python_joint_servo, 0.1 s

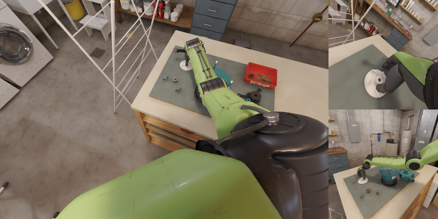R joints 40 22 47 -53 27, 663 -430 51, 3 -2 -100, 81 -59 3, 41, tips 15 18 124, 24 74 125, 6 74 126, -10 41 66. Torso joints 820. Base. Head -24 63. Camera 108 -26 694, 41 -18 -89, -40 -92 0
arm.servo_j([0.690, 0.381, 0.817, -0.919, 0.472])
arm.gripper.move(0.041)
arm.move_thumb(0.015, 0.018, 0.124)
arm.move_index(0.024, 0.074, 0.125)
arm.move_middle(0.006, 0.074, 0.126)
arm.move_ring(-0.010, 0.041, 0.066)
torso.move(0.820)
base.move(0.000, 0.000, 0.000)
head.move(-0.414, 1.101)

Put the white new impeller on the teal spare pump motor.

arm.servo_j([0.703, 0.377, 0.747, -0.858, 0.461])
arm.gripper.move(0.032)
arm.move_thumb(0.015, 0.023, 0.124)
arm.move_index(0.024, 0.070, 0.125)
arm.move_middle(0.006, 0.068, 0.126)
base.move(0.000, 0.000, -0.001)
